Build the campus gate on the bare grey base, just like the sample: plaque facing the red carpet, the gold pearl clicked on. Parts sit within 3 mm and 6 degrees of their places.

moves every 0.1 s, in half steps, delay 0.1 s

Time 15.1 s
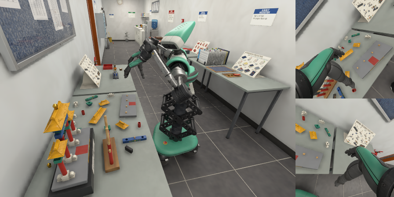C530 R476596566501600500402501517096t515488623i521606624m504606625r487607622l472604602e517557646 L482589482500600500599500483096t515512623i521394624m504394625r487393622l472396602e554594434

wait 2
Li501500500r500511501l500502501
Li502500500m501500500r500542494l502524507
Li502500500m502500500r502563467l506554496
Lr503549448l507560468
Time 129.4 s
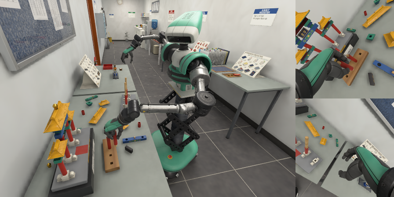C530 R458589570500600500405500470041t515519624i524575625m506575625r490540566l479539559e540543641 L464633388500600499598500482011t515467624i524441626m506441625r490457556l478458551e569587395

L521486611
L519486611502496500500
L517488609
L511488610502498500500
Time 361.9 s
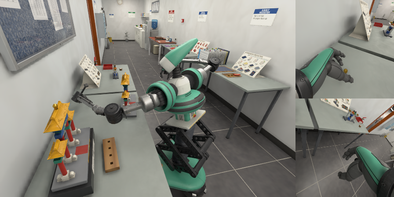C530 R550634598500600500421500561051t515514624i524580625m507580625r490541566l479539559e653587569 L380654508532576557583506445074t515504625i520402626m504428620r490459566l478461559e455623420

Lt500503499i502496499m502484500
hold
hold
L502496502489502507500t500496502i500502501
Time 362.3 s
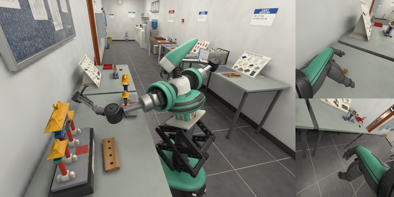C530 R550634598500600500421500561051t515514624i524580625m507580625r490541566l479539559e653587569 L380654508532576557583506445096t515512623i524395625m506395626r490459566l479461560e455623420

L504494504476506513500t500491502i500504501m500502500r500500499l500500499
L504492504468508518500t500497501r500501500l500501500
L504494504468508518500t500498501m500501500l501500500
L504492504468506518500t500495501i500499500m500503500r500500499l500500499
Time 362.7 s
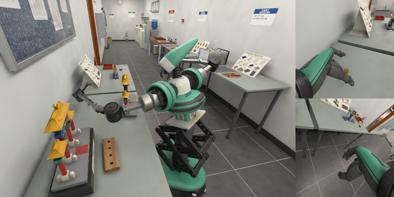C530 R550634598500600500421500561051t515514624i524580625m507580625r490541566l479539559e653587569 L380654508527585545581505441093t515506625i523401626m506396625r490460566l479461559e454621421

L504494504468506518500t500490502i500501500m500505500r500500497l501500497
L504492504469508521500t500489502i500502500m500506500r500500497l501500497
L504494504469508521500t500503499i500496499m500501500r500500501l500500502
L505494507469508521500t500501498i500500499m500505500
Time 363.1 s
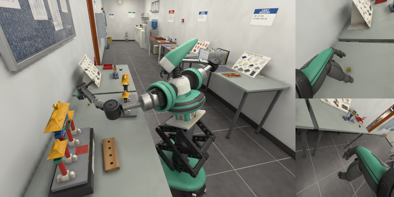C530 R550634598500600500421500561051t515514624i524580625m507580625r490541566l479539559e653587569 L380653508516596524577503436081t515498626i523404627m506401625r490460564l479461557e453618424

L505496507472506519500t500498498i500507499m500510500l500500502
L504500504476506517500t500493499i500509499m500512500
L502504500480504514500t500491499i500508499m500512500e497490506
Lt500490500i500510500m500512500
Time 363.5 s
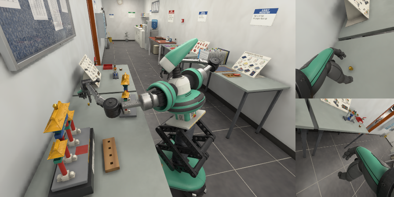C530 R550634598500600500421500561051t515514624i524580625m507580625r490541566l479539559e653587569 L381653508503600504574500433071t515496625i523409626m506410625r490460566l479461559e452617426

L502500500t500489500i500512500m500512500
Lt500490500i500512500m500505500
Lt500498500i500505500m500505500
Lt500498500i500505500
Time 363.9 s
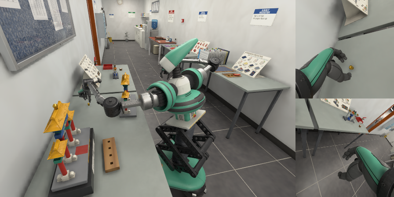C530 R550634598500600500421500561051t515514624i524580625m507580625r490541566l479539559e653587569 L381653508500600500573500432045t515483624i523423625m506424626r490460566l479461559e452616427

Lt500501500i500501500m500501500
L498506500500502500500t500494499i500504499m500503499r500500499l500500499
L498522502t500497500i500501500m500501500r500500501l500499500
L498536504t500495499i500503499m500503499r500499500
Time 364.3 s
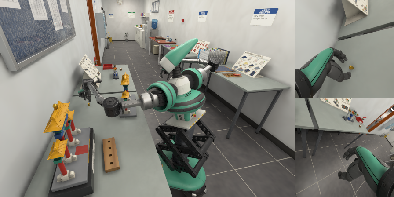C530 R550634598500600500421500561051t515514624i524580625m507580625r490541566l479539559e654587569 L381654508500600500573500432039t515481624i523427625m506427625r490460565l479461559e452616427

L498540502t500501500i500499500m500499500r500500501l500500501
L500534500t500497500i500503500m500503500
L500524500i500501500m500501500r500500499l500501500
L500514500t500500501i500500501m500501500r499500500
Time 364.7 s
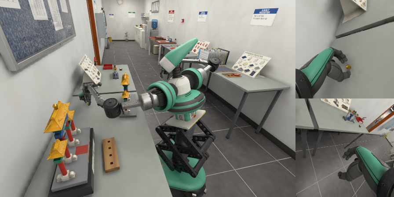C530 R550634598500600500421500561051t515514624i524580625m507580625r490541566l479539559e653587569 L380661509500600500572500431035t515478624i523428625m506428625r490460566l478461560e452618427

Lt500499500i501500500m500501500r499500500
Lt500492498i500504499m500504499r500500499l501499499
Lt500497500i500504500m500503500r501500500l501500500
Lt500497501i500503501m500504501
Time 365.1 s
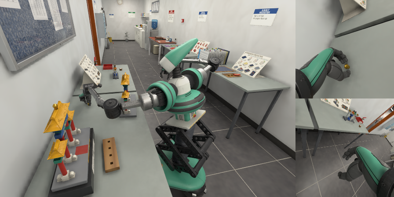C530 R550634598500600500421500561051t515514624i524580625m507580625r490541566l479539559e654587569 L380663509500600500573500431029t515474624i524430625m506431625r490460566l478461559e452619427

Lt500499501i500503501m500503501r500500501
Lt500496500i500505500m500505500
Lt500495500i500506500m500505500
Li500506500m500505500
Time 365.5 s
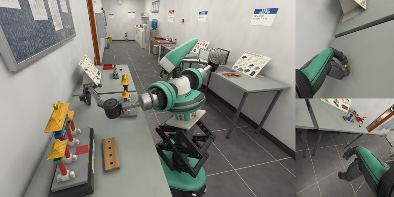C530 R550634598500600500421500561051t515514624i524580625m507580625r490541566l479539559e654587569 L380663509500600500573500431020t515471624i524435626m506436625r490460566l479461560e452619427

Lt500496500i500506500m500505500
Lt500499500i500507500m500506500
Lt500496499i500503499m500502499
Lt501488497i499504498m500503498r500500498l500499498
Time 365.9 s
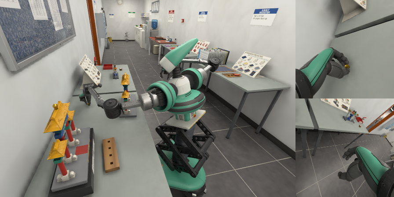C530 R550634598500600500421500561051t515514624i524580625m507580625r490541566l479539559e654587569 L380663509500600500573500431012t515468625i524441626m506441626r490460566l479461560e452619427

Lt502481494i498506497m500505497r500500497l500500497
Lt502481493i498508496m499507496r500500497l501500497
Lt502482494i498511497m499509496r500500497l501500497
Li498511496r500500497
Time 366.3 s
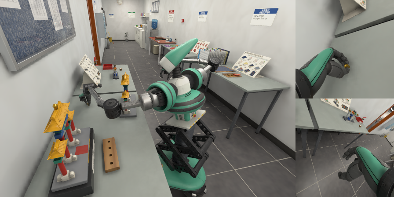C530 R550634598500600500421500561051t515514624i524580625m507580625r490541566l479539559e653587569 L380663509500600500573500431010t515465624i524441626m506441625r490460563l479461557e452619427

Lr500500497l500500498
Lr500500497l500500498
hold
L502496500i498510497r500499497l500499498
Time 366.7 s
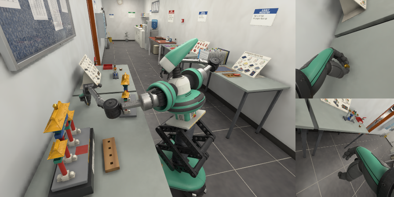C530 R550634598500600500421500561051t515514624i524580625m507580625r490541566l479539559e653587569 L380663509500600500573500431009t515466624i524442626m506442625r490460560l479461554e452619427

L504474500
L510448501
L530426502500504500500r499499499l500499499
L550418502498510500500
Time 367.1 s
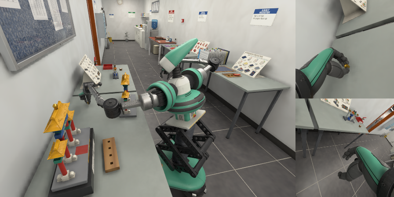C530 R550634598500600500421500561051t515514624i524580625m507580625r490541566l479539559e653587569 L381658509500600500573500431009t515466624i524441626m506442625r490459557l479460552e452617427

L566416500498512500500
L578418503500512500500r500498499l500499499
L582422502500510500500e509472471
L584424502500512498500
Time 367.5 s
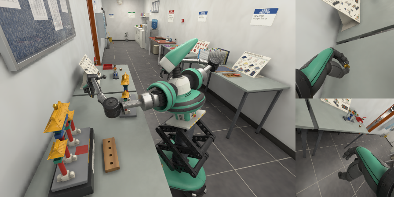C530 R550634598500600500421500561051t515514624i524580625m507580625r490541566l479539559e653587569 L393642509499600499568500426009t515466624i524442626m506442625r490458556l478459551e453613421

L586424502500512498500
L586424504500512498500
L584424504500512498500
L584426504500512498500
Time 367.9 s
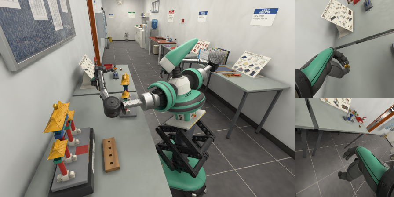C530 R550634598500600500421500561051t515514624i524580625m507580625r490541566l479539559e653587569 L410626510499600500562501421009t515466624i524442626m506442625r490457556l478458551e455609417

L586424504500512498500
L586422504498512498500
L586424504498512498500
L584424504500512498500
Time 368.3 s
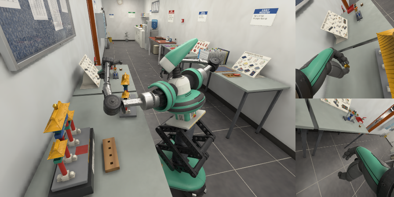C530 R550634598500600500421500561051t515514624i524580625m507580625r490541566l479539559e653587569 L427611510499600500555501417009t515466624i524442626m506442625r490457556l478458551e455606417

L586424504500512498500e493468523
L584424504500512498500e493466529
L582428504500512500500
L578438503500510498500
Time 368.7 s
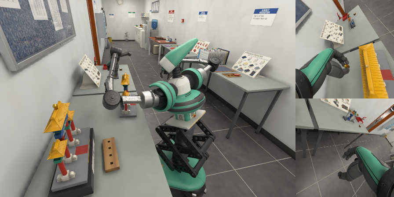C530 R550634598500600500421500561051t515514624i524580625m507580625r490541566l479539559e653587569 L444595510499600500548501412009t515466624i524442626m506442625r490457556l478458551e454600422

L568458502498508498500
L558478501498506498500
L538502500500504500500
L520518500
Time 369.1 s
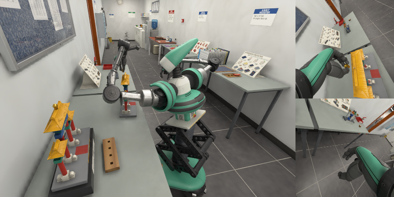C530 R550634598500600500421500561051t515514624i524580625m507580625r490541566l479539559e653587569 L459586511500600500543500410009t515466624i524442626m506442625r490457556l478458551e452595428

L506518501
L500508500
hold
Li498511496
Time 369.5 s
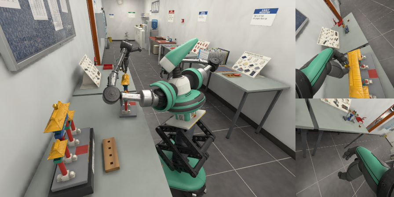C530 R550634598500600500421500561051t515514624i524580625m507580625r490541566l479539559e654587569 L461589511500600500543500410009t515466624i524442626m506442625r490457556l478458551e453596427

hold
L500502498498500500500
L502506498
L502506498
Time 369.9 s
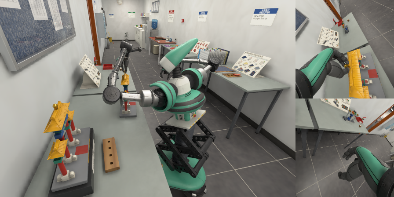C530 R550634598500600500421500561051t515514624i524580625m507580625r490541566l479539559e654587569 L461589511500600500543500410009t515466624i524442626m506442625r490457556l478458551e453596427

hold
hold
hold
L500500500
L500504500
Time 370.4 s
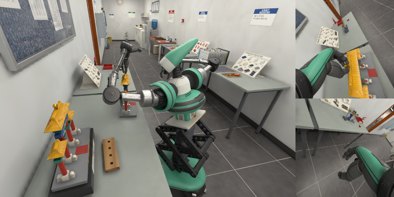C530 R550634598500600500421500561051t515514624i524580625m507580625r490541566l479539559e654587569 L461590510500600499542500409009t515466624i524442626m506442625r490457556l478458551e453597427

L498508500
L498510500
L500510500
L502508500
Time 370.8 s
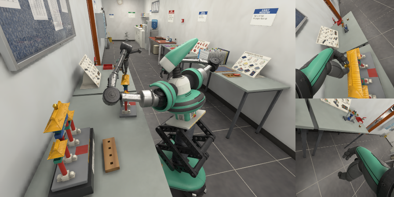C530 R550634598500600500421500561051t515514624i524580625m507580625r490541566l479539559e654587569 L461592510500600499543499409009t515466624i524442626m506442625r490457556l478458551e453597426

L502506500
hold
hold
Lt502486496i498509497m500506498
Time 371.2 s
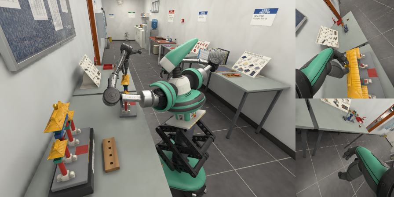C530 R550634598500600500421500561051t515514624i524580625m507580625r490541566l479539559e654587569 L461593511500600499542500409009t515466624i524442626m506442625r490457556l478458551e453598425

Lt501495499i499504499m500502499
Lt500501500i500499500m500499500
hold
Lt500501500i500498500m500498500
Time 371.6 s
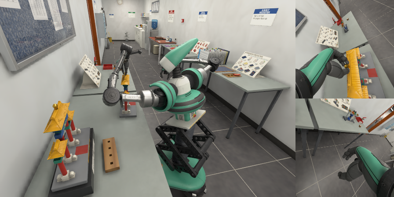C530 R550634598500600500421500561051t515514624i524580625m507580625r490541566l479539559e654587569 L461593511500600499542500409012t515468625i525441626m506441625r490457556l478458551e453598425

Lt500501500i500497500m500498500
Lt500504500i500494500m500495500r500501501l500500501
L500500500t500506500i500493500m500494500r500502504l500502504
Lt500504500l500501503
Li499498500r500501506l501501504
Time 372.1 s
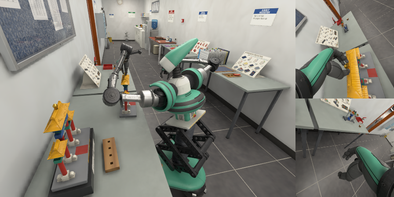C530 R550634598500600500421500561051t515514624i524580625m507580625r490541566l479539559e654587569 L461593511500600499542500409022t515472625i525435626m506436625r490458557l478459552e453598425

Ll501500503
Lr500501504l500500503
Lr500501503l500500502
Lr500500502l500500502
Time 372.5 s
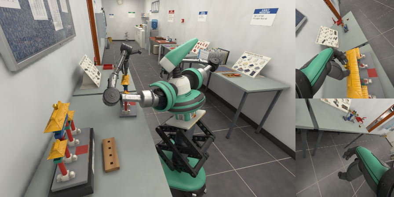C530 R550634598500600500421500561051t515514624i524580625m507580625r490541566l479539559e654587569 L461593511500600499542500409026t515474625i524433626m506433625r490459563l478460556e453598425

Lr500500502
hold
Ll501501501
hold
L500488498
L500476498
L500470498
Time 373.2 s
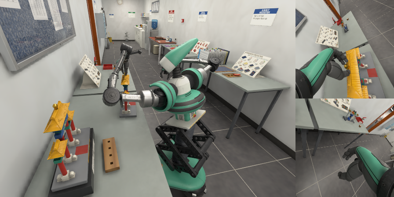C530 R550634598500600500421500561051t515514624i524580625m507580625r490541566l479539559e654587569 L461592510500600499543499410026t515474625i524433626m506433625r490460566l479461559e453598425

L502474498498500502500
L500484498
hold
hold
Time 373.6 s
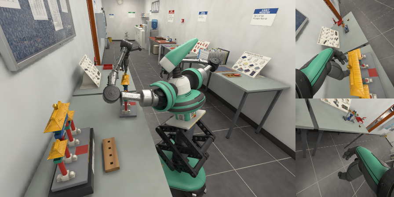C530 R550634598500600500421500561051t515514624i524580625m507580625r490541566l479539559e654587569 L461587510499600499543499409026t515474625i524433626m506433625r490460566l479461559e452595428

Lt500496500i500504500m501502500
Lt500493500i500507500m501505500
Li500507500m500505500
Lt500494500i500508500m500506500
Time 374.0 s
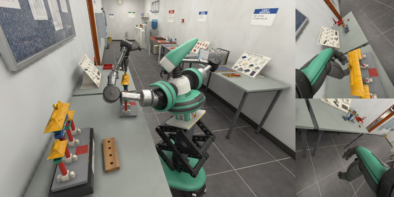C530 R550634598500600500421500561051t515514624i524580625m507580625r490541566l479539559e654587569 L461587510499600498543499410017t515469625i524438626m507437626r490460566l479461559e452595428

Lt500494500i500507500m500505500
Lt500494500i500508499m500506500
Lt500494500i500507499m500506500
Lt500494499i500504499m500506499
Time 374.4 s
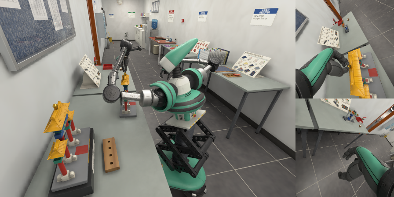C530 R550634598500600500421500561051t515514624i524580625m507580625r490541566l479539559e654587569 L461587510499600498543499410002t515462625i524447626m506444626r490460566l479461559e452595428

Lm500502499
Lt502486495i498507498m499505497r500499498l500500499
Lt503475489i496512495m499510494r500500497l500500497
Lt502481492i497510496m499508496r500500497l501500497
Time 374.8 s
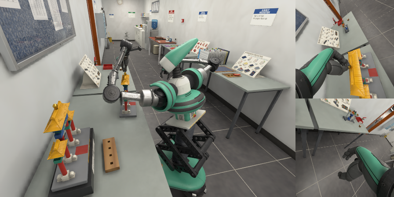C530 R550634598500600500421500561051t515514624i524580625m507580625r490541566l479539559e654587569 L461587510499600498543499410000t515456624i524450626m506448624r490460565l479461559e452595428

Lt502491497i499506498m500503499r500500497l501499497
Lt501499499i501501499m500500501r500500497l501499498
L502506502502500500500r500500497l500500498
L502514502502500498500l500500498
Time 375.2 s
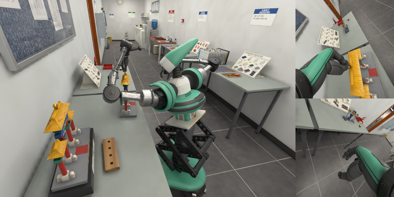C530 R550634598500600500421500561051t515514624i524580625m507580625r490541566l479539559e654587569 L461587510499600499543499410000t514457624i524451625m506448625r490460561l479460555e452595428

L502518502r500499499l500500499
L500516500
L500516500t502487495i499504498m499504497l500500501
L500518500t504475488i497509495m499510494
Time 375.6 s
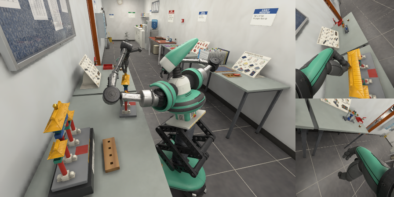C530 R550634598500600500421500561051t515514624i524580625m507580625r490541566l479539559e654587569 L461590510500600500543500410000t514458624i523452625m506449624r490459560l479460554e453597427

L498518502t504475489i497510495r499499499l500500499
L498518502t504480493i497507497m500507497
L498520502t504480492i497507496
Lt504480491i496509496m500508496
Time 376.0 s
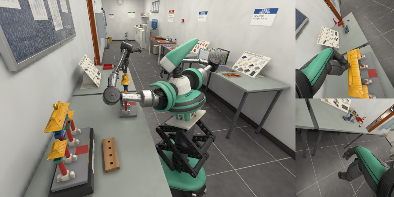C530 R550634598500600500421500561051t515514624i524580625m507580625r490541566l479539559e653587569 L462590510499600501543501410000t514455623i524451625m505449624r490458559l478460553e453597426

Lt504479490i496510495r500500499
hold
Lt504477489i496512494m500510495r500499499l500499500
hold
Lt505476488m501511494
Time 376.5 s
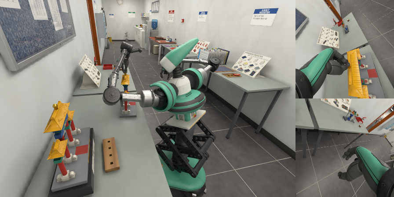C530 R550634597500600500421500561051t515514624i524580625m507580625r490541566l479539559e653587569 L462590510500600501543501410000t514451622i525454624m504449624r490458558l478459553e453597426

Lt504483491i496507497m501510494r500500499l501500499
Lt502488494i496505498m500508496
L497494506t501493497i497503499m499504498r500500501l500500501
L497462506t501511502i499490502m501494500r500501504l501502502
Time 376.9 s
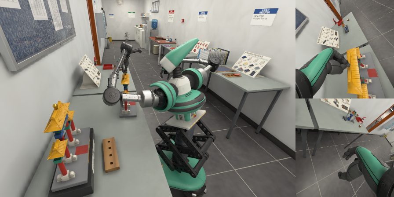C530 R550634597500600500421500561051t515514624i524580625m507580625r490541566l479539559e653587569 L462591510500600500543501410000t515448621i524454624m505449624r490458558l479459552e453598426

L487442509t501522503i501478502m501485501l501502505
L475440509t501529504i501478501m501480501r500503504l500501503
L450452512t501529505i500478501m501484502r500502504l500500502
L425464517t499516502m501490501l500500502
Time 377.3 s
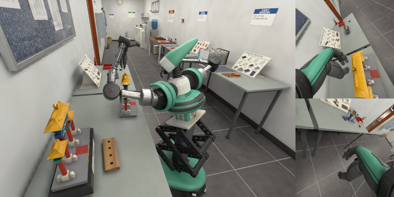C530 R550634598500600500421500561051t515514624i524580625m507580625r490541566l479539559e654587569 L459582512500600499543499410014t516465623i525436626m506436625r490460562l479461556e452593432

L413478520t499507500
L415488520m500497500r500499501l500500502
L427492518r500499501
L442494513t500501500
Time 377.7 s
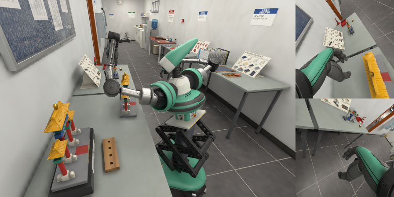C530 R550634598500600500421500561051t515514624i524580625m507580625r490541566l479539559e654587569 L441576516501600499543499410039t515480624i524426625m506426625r490460565l478461559e451591439

L461496507
L481498504
hold
hold
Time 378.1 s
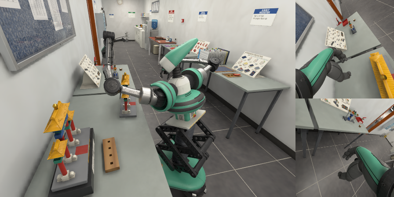C530 R550634598500600500421500561051t515514624i524580625m507580625r490541566l479539559e654587569 L434575518500600499543499410040t515481624i524426625m506426625r490460566l478461559e451590442

hold
hold
hold
hold
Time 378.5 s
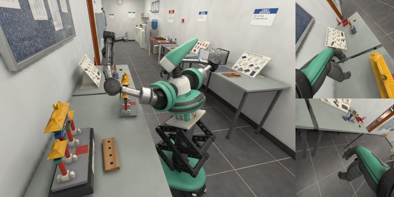C530 R550634598500600500421500561051t515514624i524580625m507580625r490541566l479539559e654587569 L434575518500600499543499410040t515481624i524426625m506426625r490460566l478461559e451590441

hold
hold
hold
hold
